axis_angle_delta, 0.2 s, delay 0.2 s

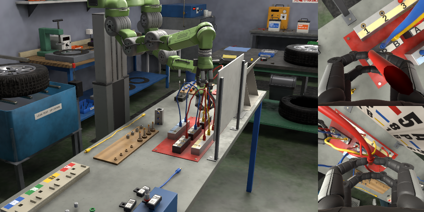R 666 -354 279, 1 2 -100, 59 -81 0, 9, tips 19 -13 131, 18 12 131, -18 5 129, -18 -5 129. L 607 -109 68, 34 -24 -91, -58 -81 0, 9, tips 18 12 131, 18 -13 130, -18 -5 130, -18 5 130. Base. Camera 1167 -1797 720, -43 84 -34, 89 46 1

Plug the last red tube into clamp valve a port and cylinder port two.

right position: 0.0 0.0 0.0; rotation: 0.57 -0.63 0.52 0.1; gripper: 0.0; thumb: 0.0 1.9 -1.4; index: 0.0 -2.9 -2.3; middle: 0.0 -2.4 -2.1; ring: 0.0 2.5 -2.0
left position: 0.8 -0.3 -1.4; rotation: -0.79 -0.62 0.00 0.4; gripper: 0.0; thumb: 0.0 -1.9 -1.3; index: 0.0 3.0 -2.5; middle: 0.0 2.8 -2.4; ring: 0.0 -2.7 -2.3
base: 0.0 0.0 0.0
